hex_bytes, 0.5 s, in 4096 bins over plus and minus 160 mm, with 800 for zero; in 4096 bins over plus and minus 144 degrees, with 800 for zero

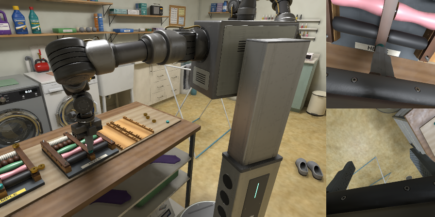R 382 129 1166, -1 100 0, -93 0 -36, 110. L -308 495 716, -1 100 0, 66 0 75, 0. Base. Camera 582, 0 40 92, 100 -1 0

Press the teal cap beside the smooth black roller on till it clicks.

8027FF7FF8008008000007FF803868800800800FFF800800800
